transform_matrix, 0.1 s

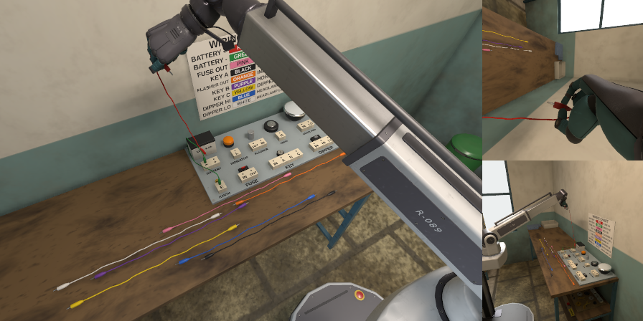R 788 420 531, 63 32 -71, -46 89 -1, 0, tips 16 37 104, 21 57 103, 7 32 70, -8 29 64, -17 31 56. Base. Camera 158 450 841, 61 -23 -76, -39 -92 -3
matrix: -0.624 -0.464 0.629 0.788 -0.339 0.886 0.317 0.420 -0.704 -0.015 -0.710 0.531; gripper: 0.000; thumb: 0.016 0.037 0.104; index: 0.021 0.057 0.103; middle: 0.007 0.032 0.070; ring: -0.008 0.029 0.064; little: -0.017 0.031 0.056
base: 0.000 0.000 0.000

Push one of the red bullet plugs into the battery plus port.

matrix: -0.619 -0.401 0.675 0.783 -0.277 0.916 0.290 0.471 -0.735 -0.007 -0.678 0.545; thumb: 0.017 0.047 0.098; index: 0.021 0.047 0.096; ring: -0.008 0.029 0.063; little: -0.016 0.031 0.057
